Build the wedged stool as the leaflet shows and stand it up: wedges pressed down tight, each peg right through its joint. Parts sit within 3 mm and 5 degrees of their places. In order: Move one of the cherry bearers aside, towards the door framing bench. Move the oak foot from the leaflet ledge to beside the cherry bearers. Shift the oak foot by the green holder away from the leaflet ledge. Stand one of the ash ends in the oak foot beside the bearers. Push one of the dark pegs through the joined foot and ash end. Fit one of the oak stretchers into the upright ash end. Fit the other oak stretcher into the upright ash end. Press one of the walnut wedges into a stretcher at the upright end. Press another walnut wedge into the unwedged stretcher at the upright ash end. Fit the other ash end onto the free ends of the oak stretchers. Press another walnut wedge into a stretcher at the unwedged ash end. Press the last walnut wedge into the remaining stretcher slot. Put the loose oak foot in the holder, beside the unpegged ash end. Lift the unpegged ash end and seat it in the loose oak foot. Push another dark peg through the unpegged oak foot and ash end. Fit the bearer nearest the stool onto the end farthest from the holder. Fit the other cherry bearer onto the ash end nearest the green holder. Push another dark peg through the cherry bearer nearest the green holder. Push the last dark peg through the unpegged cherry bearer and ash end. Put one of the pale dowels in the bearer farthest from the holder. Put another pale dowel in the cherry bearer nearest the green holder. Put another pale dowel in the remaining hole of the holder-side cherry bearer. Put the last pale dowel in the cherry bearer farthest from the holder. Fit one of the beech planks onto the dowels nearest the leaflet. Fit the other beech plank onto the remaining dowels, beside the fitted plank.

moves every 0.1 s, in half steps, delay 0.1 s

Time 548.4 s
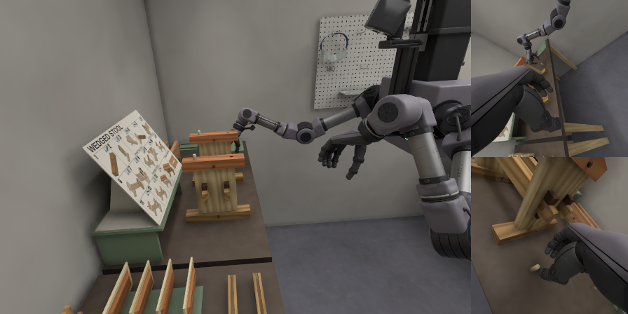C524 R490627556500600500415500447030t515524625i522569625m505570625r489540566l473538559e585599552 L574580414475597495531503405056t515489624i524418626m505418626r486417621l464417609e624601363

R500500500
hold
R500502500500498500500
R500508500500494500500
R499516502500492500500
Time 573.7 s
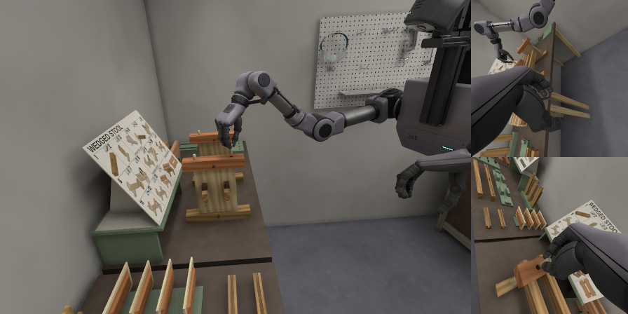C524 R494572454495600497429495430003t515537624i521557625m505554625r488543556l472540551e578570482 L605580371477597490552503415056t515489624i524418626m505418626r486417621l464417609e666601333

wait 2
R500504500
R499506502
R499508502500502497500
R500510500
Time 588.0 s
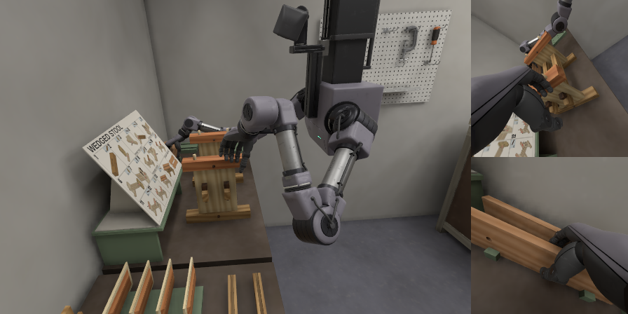C524 R409631562494596474400493497042t515526624i524583626m505583625r486583621l465579607e514601560 L499580432475597496528503404056t515489624i524418626m505418626r486417621l464417609e548601379

Rl499503501
Rl499504500
Rl499504500
Rt500502501i500497500m500497500r500497500l500499501
Rt501516499i499491500m500492501r501492500l500500501
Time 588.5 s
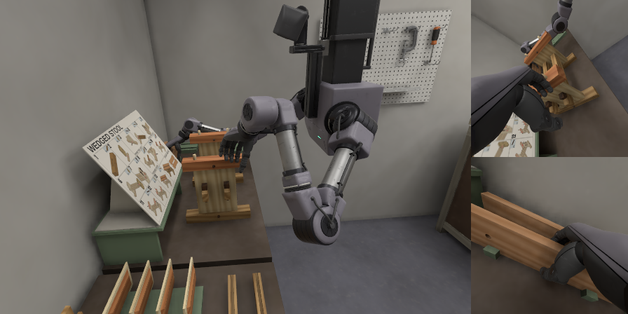C524 R409632562494596474400493497042t515526624i524583626m505583625r486583621l464585608e514601560 L499580432475597496528503404056t515489624i524418626m505418626r486417621l464417609e548601379

Rt502523495i499492501l499504500
Rt503525493i499492501m500492501l499506499
Rt503519493i499492500m500491500l499506499
Rt505524488i499489499m500491499l499506499
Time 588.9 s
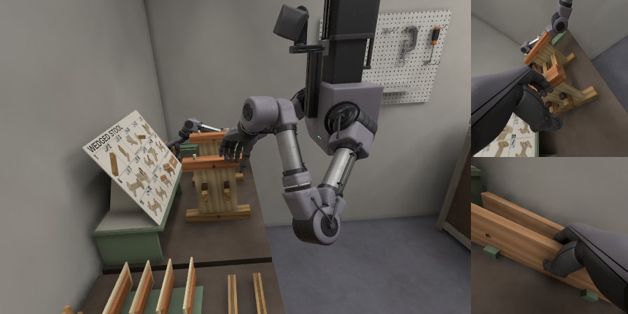C524 R409632562494596474400493497016t516544622i523575627m505575627r487576621l463589608e514601560 L499580432475597496528503404056t515489624i524418626m505418626r486417621l464417609e548601379

Rt505524488i499489498m500489498l499506498
Rt504524488r500499500l499506498
Rt504524488r500498501l499506498
Rt504524488l499503499
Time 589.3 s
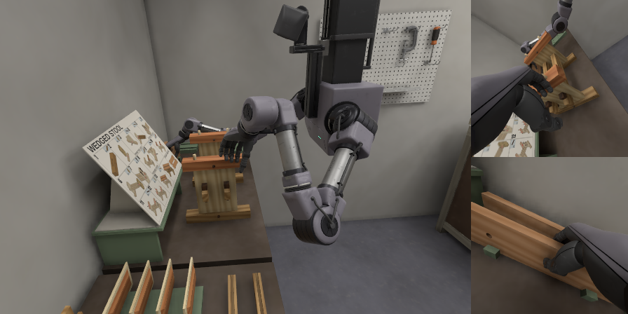C524 R409632562494596474400493497014t517546622i523575627m505575628r487576622l461597605e514601560 L499580432475597496528503404056t515489624i524418626m505418626r486417621l464417609e548601379

Rr500497500l499503499
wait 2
Rt503516492i499491499m500492498r500500499
Rt504522487m500490498r500500498
hold
Rl500502499
Ri499490499r500498500l499503498
Rt503522488r500498501
Rm500489498r500497502
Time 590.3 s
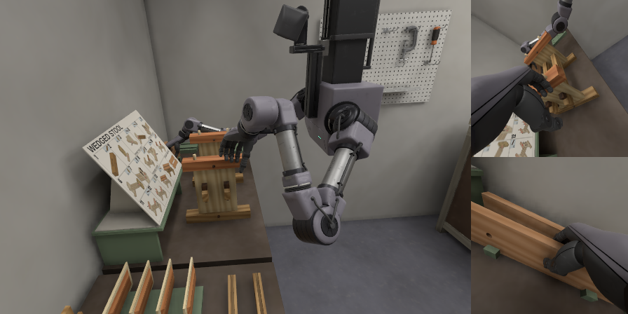C524 R409632562494596474400493497014t516545622i523575627m505574628r487576622l460602603e514601560 L499580432475597496528503404056t515489624i524418626m505418626r486417621l464417609e548601379

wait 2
R498498499
R499496502
R499488502
R499478502
R497464503t505522488r500500498l500499501
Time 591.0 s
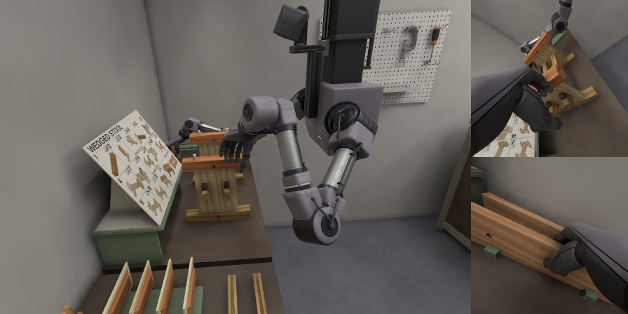C524 R409630562494596474400493497014t516546622i523575627m505575629r487576623l460602603e513600560 L500580432475597496528503404056t515489624i524418626m505418626r486417621l464417609e548601379

R497452503t505521488r500501498l500498501
R499434504r500501498
R499420504r500499498
R498408506m500488497r500497499l500501500
